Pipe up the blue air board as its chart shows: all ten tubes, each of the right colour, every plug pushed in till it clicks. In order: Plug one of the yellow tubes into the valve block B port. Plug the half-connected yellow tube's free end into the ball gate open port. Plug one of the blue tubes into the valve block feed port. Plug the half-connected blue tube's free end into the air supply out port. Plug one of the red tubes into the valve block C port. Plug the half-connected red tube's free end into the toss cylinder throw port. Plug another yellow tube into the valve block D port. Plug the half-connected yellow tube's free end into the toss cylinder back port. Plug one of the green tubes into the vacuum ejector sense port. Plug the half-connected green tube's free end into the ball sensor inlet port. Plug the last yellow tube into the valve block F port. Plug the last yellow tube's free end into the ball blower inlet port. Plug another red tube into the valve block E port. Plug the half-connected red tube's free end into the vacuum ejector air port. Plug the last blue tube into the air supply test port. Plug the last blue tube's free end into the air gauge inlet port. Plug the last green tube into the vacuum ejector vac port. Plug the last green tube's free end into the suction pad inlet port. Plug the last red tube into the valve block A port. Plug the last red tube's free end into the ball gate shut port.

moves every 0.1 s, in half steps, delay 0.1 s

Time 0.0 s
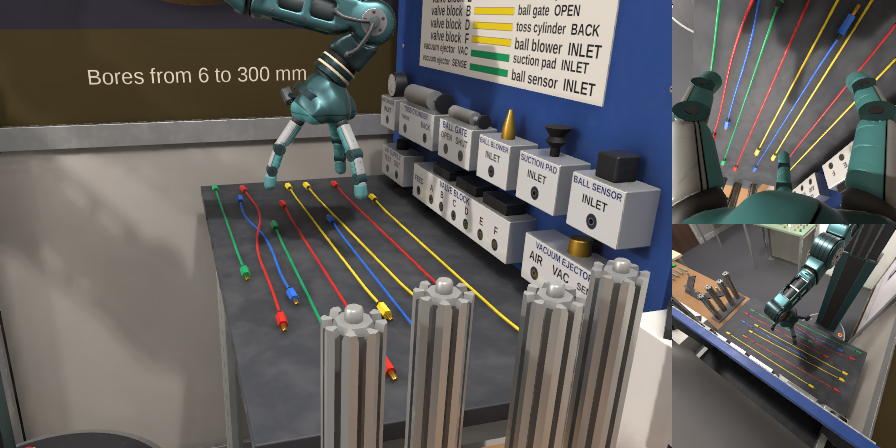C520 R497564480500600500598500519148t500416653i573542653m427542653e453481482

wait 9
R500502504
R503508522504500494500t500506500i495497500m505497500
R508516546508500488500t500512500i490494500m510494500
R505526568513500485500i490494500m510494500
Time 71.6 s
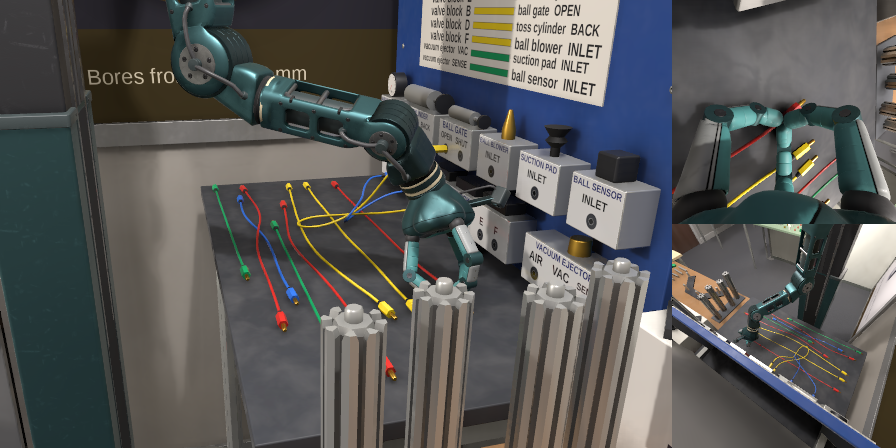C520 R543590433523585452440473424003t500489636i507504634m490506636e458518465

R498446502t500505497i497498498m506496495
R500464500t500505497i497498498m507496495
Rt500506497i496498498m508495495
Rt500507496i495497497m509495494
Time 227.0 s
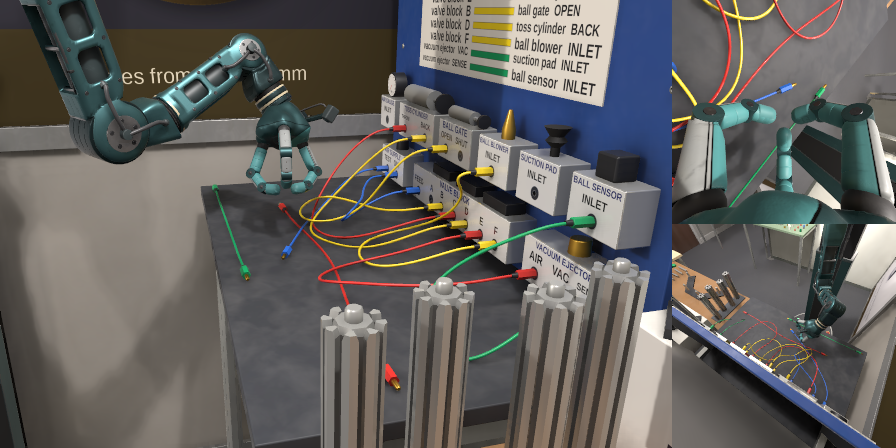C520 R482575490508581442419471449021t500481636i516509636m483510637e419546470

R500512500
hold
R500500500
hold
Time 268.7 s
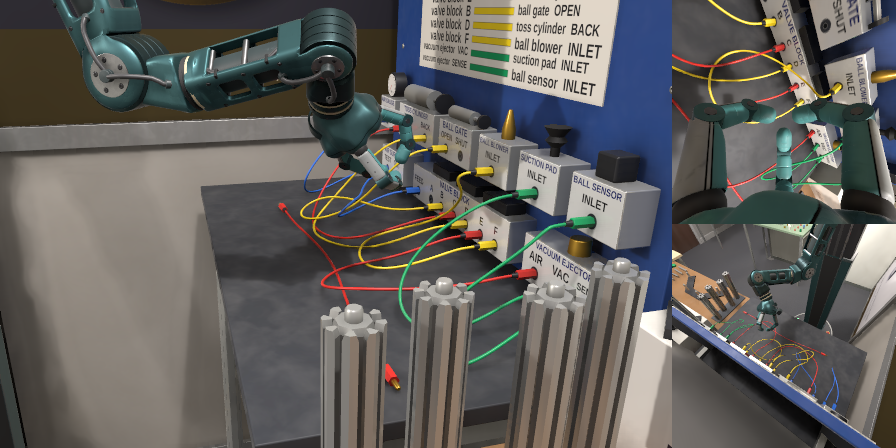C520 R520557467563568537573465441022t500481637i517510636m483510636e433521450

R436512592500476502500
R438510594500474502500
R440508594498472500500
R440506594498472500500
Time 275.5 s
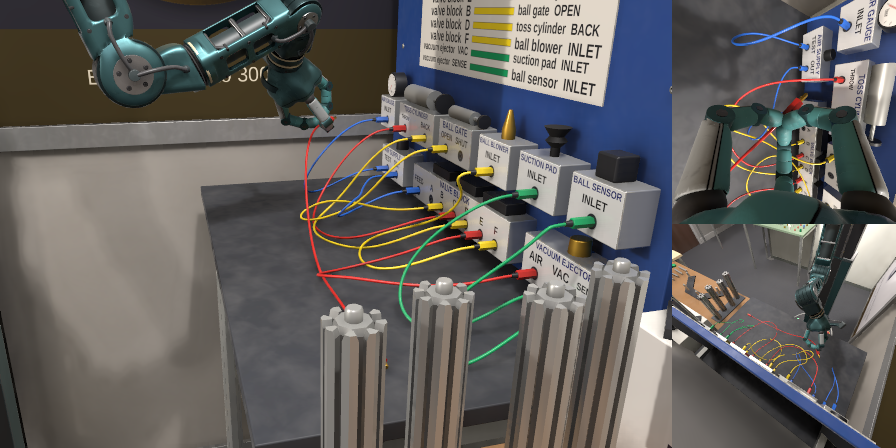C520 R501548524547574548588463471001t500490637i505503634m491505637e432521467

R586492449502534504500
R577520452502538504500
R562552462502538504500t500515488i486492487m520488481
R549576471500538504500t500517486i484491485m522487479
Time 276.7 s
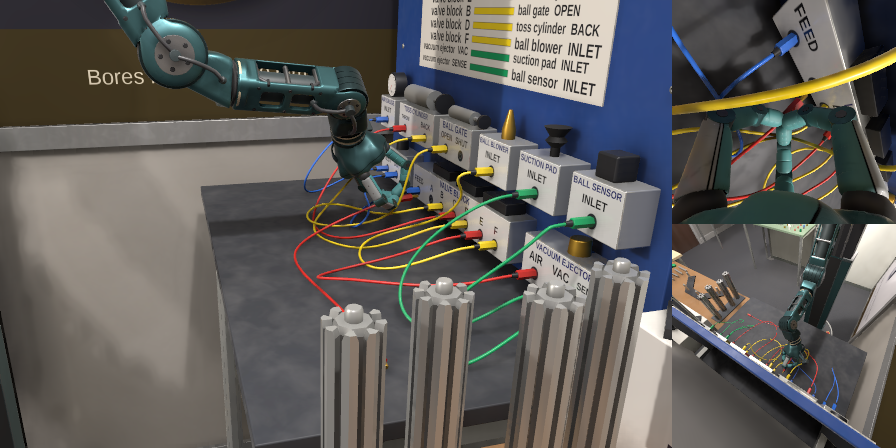C520 R532583511561578515558469425000t500490637i505503634m492505637e446515470

Rt500517486i484491484m522487478
Rt500514489i487493489m519489483
hold
R500502502
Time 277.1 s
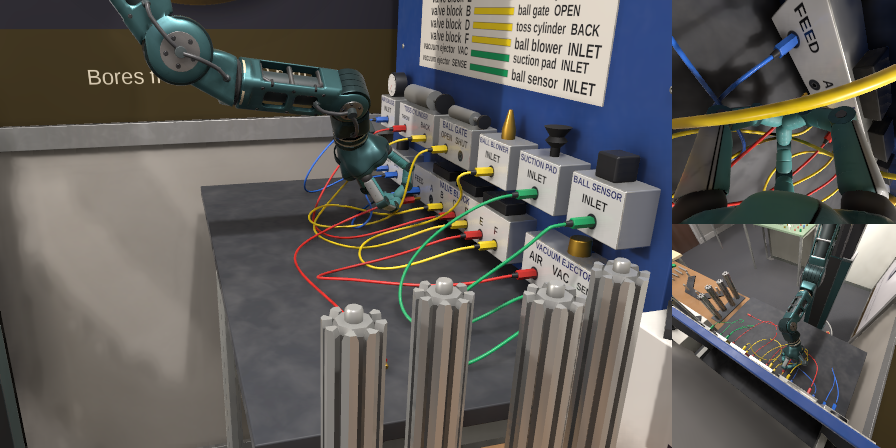C520 R531583511561578515558469425000t500490637i505503634m492505637e446515470

R503502508
R505502513
R503502508
hold
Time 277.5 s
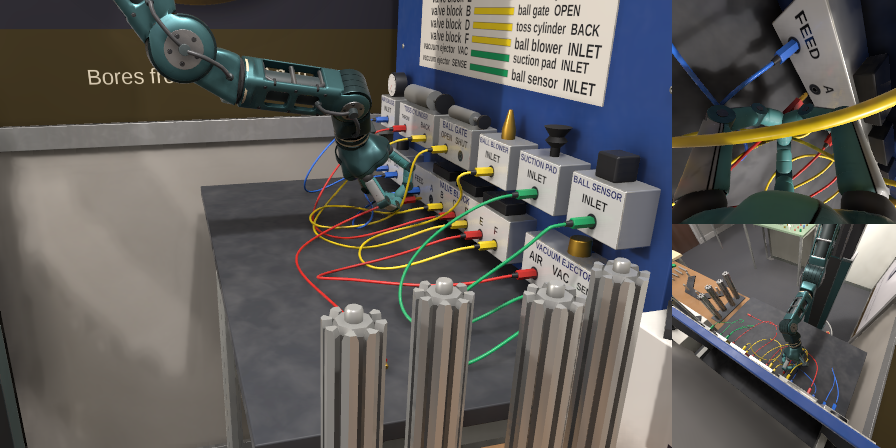C520 R532583513561578515558469425000t500491637i505503634m492505637e447514471

hold
hold
R512494501498500504500
R522490500497500506500
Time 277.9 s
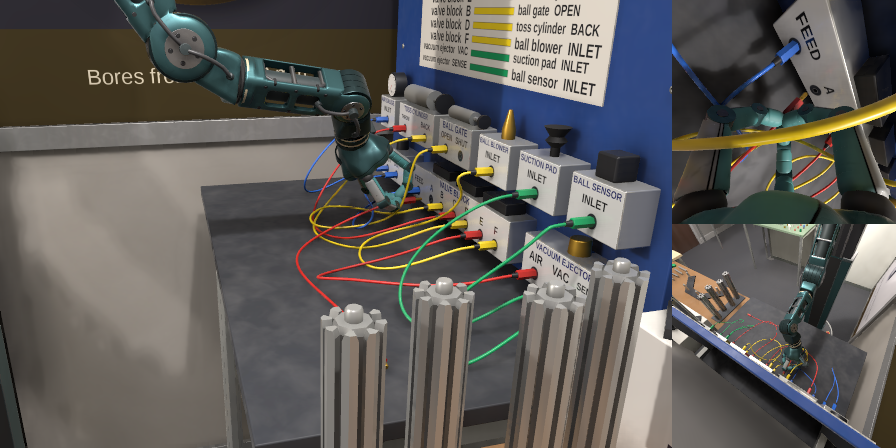C520 R532583513560578514558469425000t500491637i505503634m492505637e448513471

R524494499
R515506496
R511510495
R509506495500500498500
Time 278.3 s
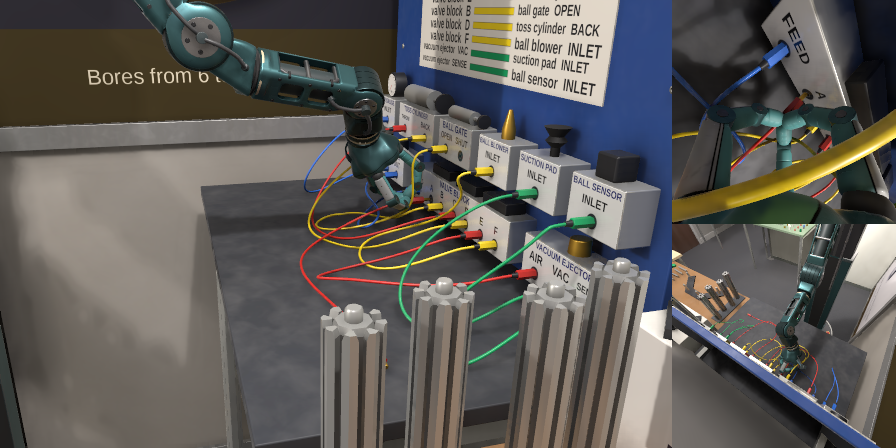C520 R536584513559579514559469425000t500491637i505503634m492505637e454509472

R506500499503500488500
R506494505506500479500
R509494507507500471500
R514494505507500471500t500515488i486492487m520488482
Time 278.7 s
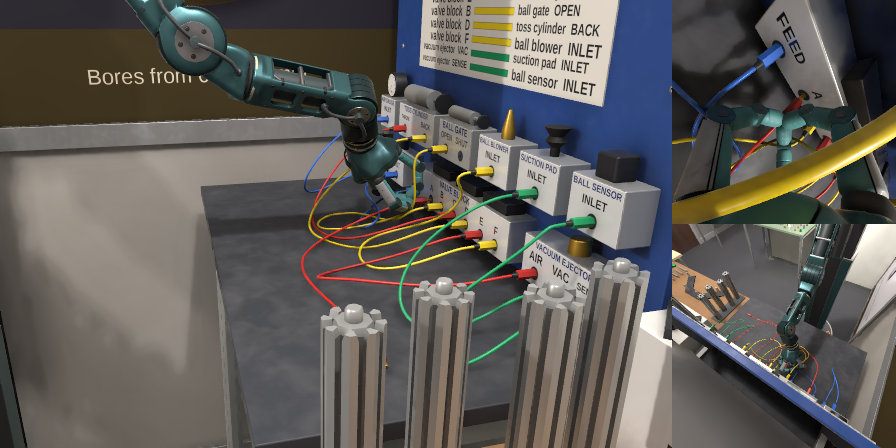C520 R537583513569571516555465424000t500491637i505503634m492505637e449513471

R514496503504500480500t500517486i484491484m522487479
Rt500518485i482490482m524486476
Rt500519484i481489481m524486475
hold
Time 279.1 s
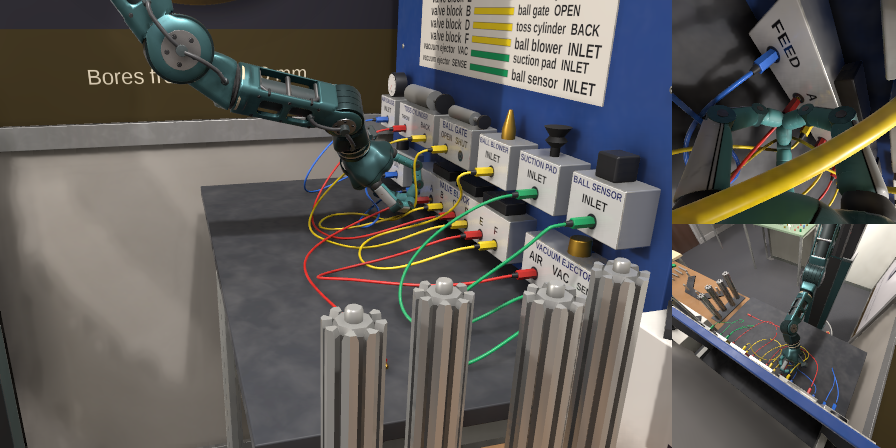C520 R538583513574565517552462423000t500491637i505503634m492505637e447514470

hold
R516494504
R523494507
R527494507
R531492507
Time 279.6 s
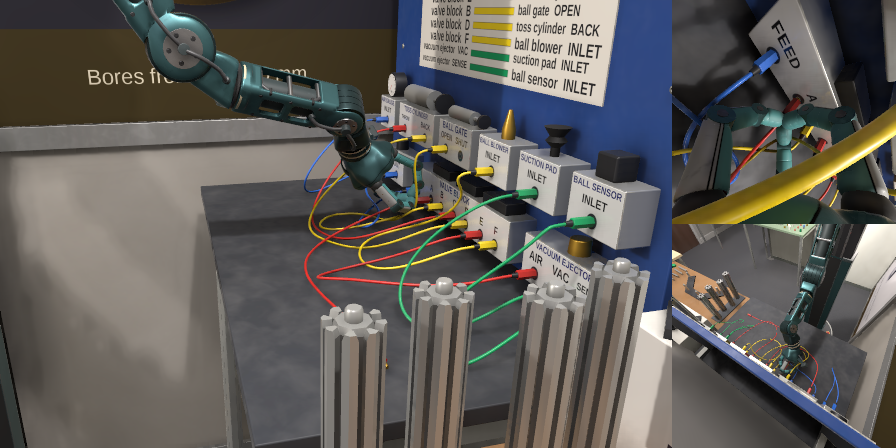C520 R538583514574565517552462423000t500491637i505503634m492505637e449513471

R530494505
hold
hold
R512496503500500498500i482489481
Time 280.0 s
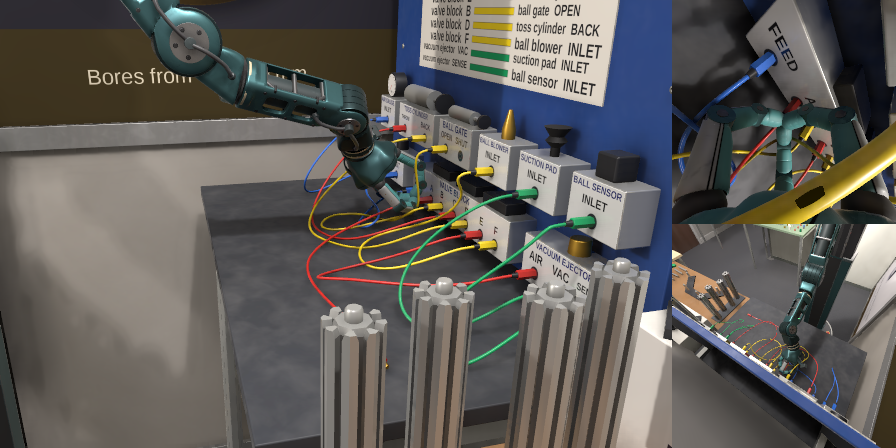C520 R539583514573566518552462424000t500491637i505503634m492505637e450512471

R502500500500500500500t500513489i488493488m518490483
R500500500t500500496i500500497m504498493
R498498500t500491500i510506502m493504499
R494492499t500489501i511506503m491505500
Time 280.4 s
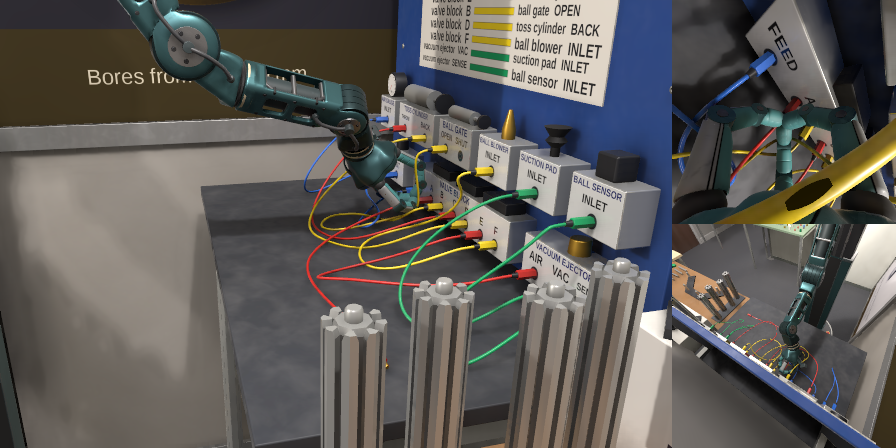C520 R540583514573566517552462424001t500490636i506503633m492505636e448513471

R486484497t500489501m490506501
R477478494t500496500m494503501
R469472491t500500499i502501500m498501500
R465452490500504504500t500502500m501500500
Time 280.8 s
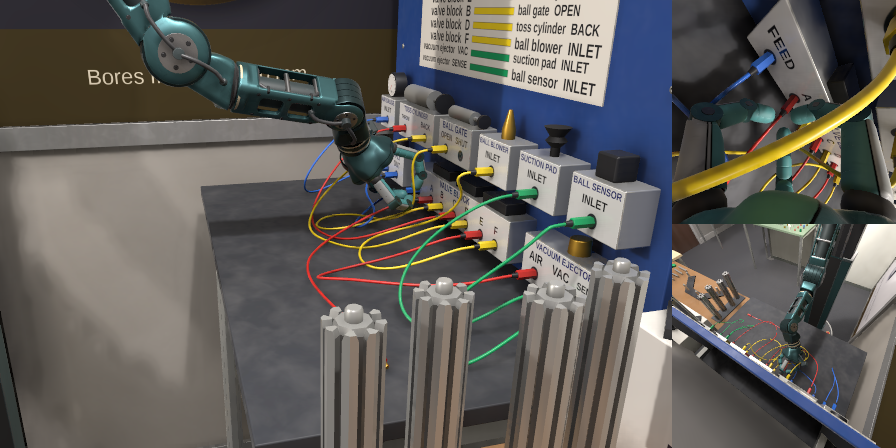C520 R536579513573566518552462424023t500479636i516509637m483510636e441517468

R467430490501508506500
R479408488503516510500
R492396481504522515500
R498400466504528515500
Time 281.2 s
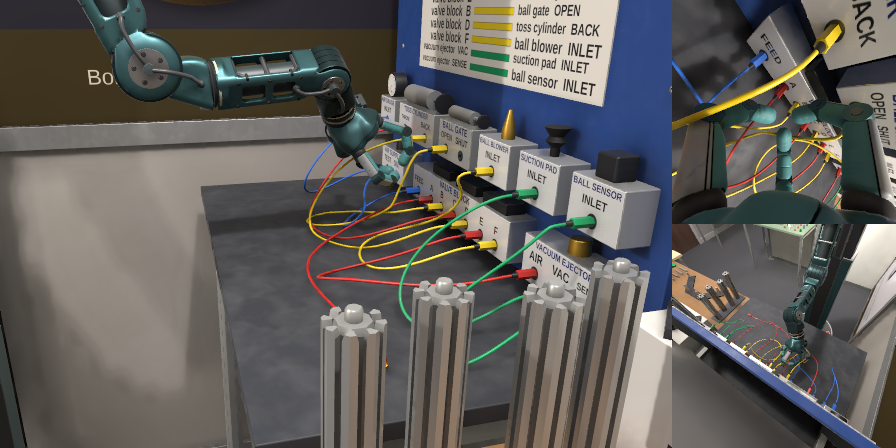C520 R530563510571570513548466419021t500481637i516509636m483510636e436520467

R496416447504534515500
R481448428503538510500
R471476410501538506500
R460504401500538504500
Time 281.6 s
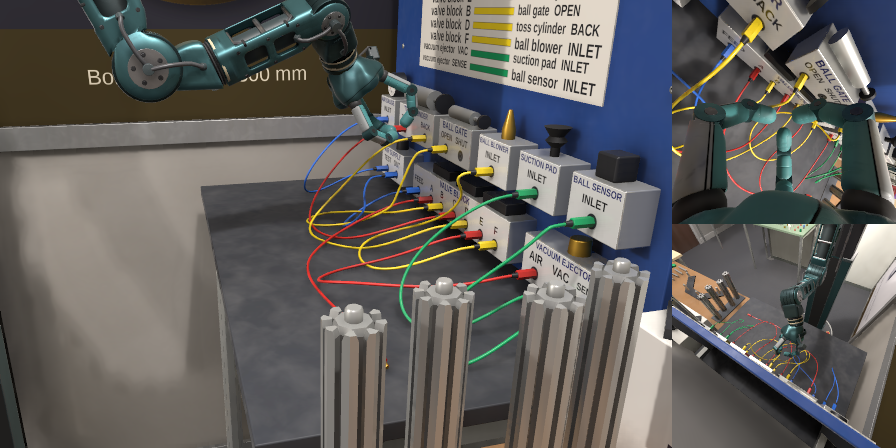C520 R527549497566575499530472409021t500481637i516509636m483510636e433521464

R460516399500536502500
R461526397498534502500
R465530398498532502500
R466534400498532502500
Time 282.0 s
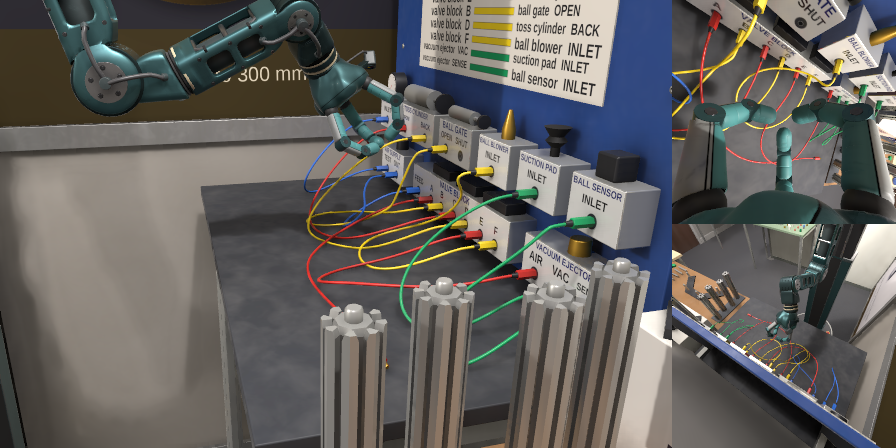C520 R519553475562577482507473404021t500481637i516509636m483510636e421525458

R469534398498532502500
R471534396498530502500
R475532395498530502500
R479532393498530504500
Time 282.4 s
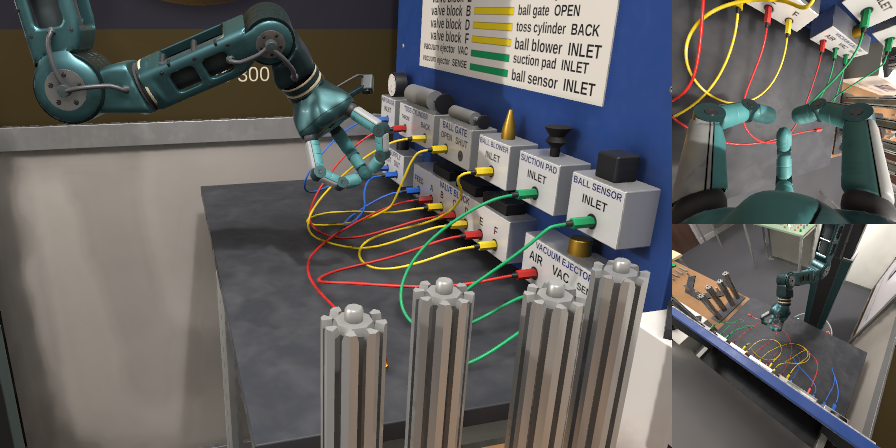C520 R512560453555577469486472405021t500481637i516509636m483510636e413526456

R481532393498530504500
R485530394498530504500
R487528392500532504500
R491526390502532504500
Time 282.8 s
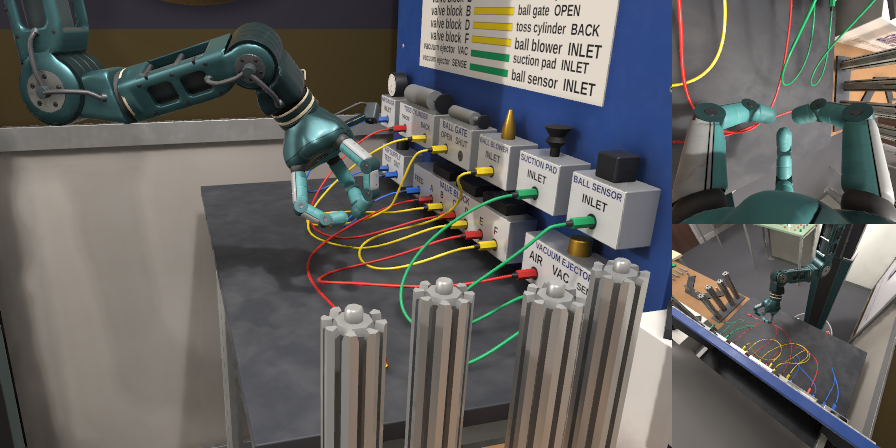C520 R508566430545578457466471411021t500481637i516509636m483510636e413526454

R493528393502530504500
R496528403502528504500
R499528413502526504500
R503526432500524502500
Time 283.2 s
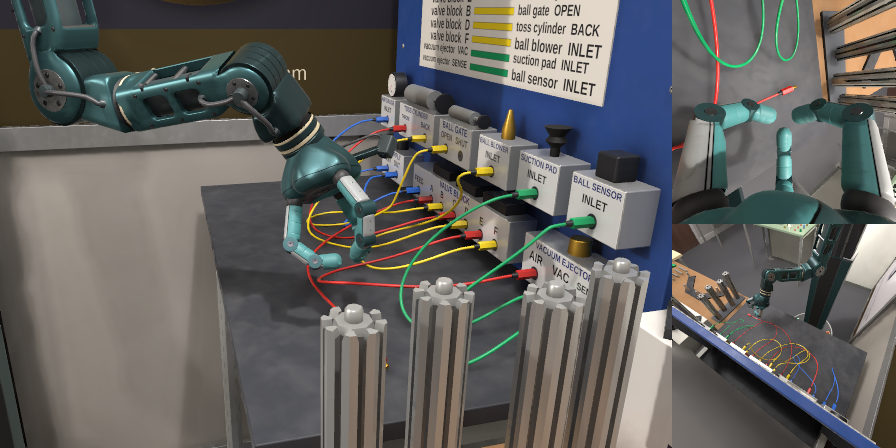C520 R507572408533581451449471419021t500481637i516509636m483510636e419525449

R503522452500518502500
R503514476500510502500
R501504492500504500500
hold
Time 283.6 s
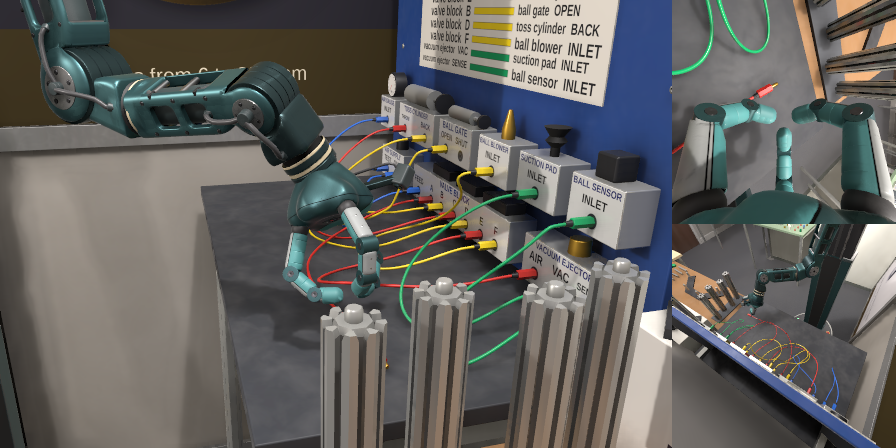C520 R507576399526581448441470425021t500481637i516509636m483510636e423524447

hold
R520510502504494500500
R538522500506488503500
R542540500508486505500
